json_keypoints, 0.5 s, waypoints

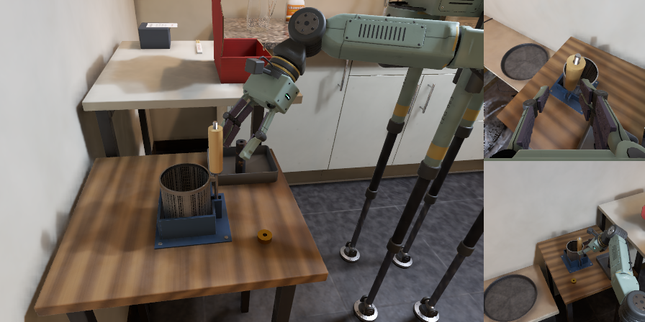R 657 412 179, 49 48 -73, 71 -70 2, 54. Base. Camera 627 925 479, 3 -83 -55, -100 -6 3
{"arm": {"points": [597.5, 354.5, 265.9, 630.5, 437.9, 178.1, 682.8, 386.0, 179.3]}, "base": [0.0, 0.0, 0.000]}

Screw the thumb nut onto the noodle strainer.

{"arm": {"points": [590.5, 424.5, 258.2, 573.1, 472.5, 142.7, 645.6, 442.4, 146.0]}, "base": [-0.2, 0.0, 0.000]}
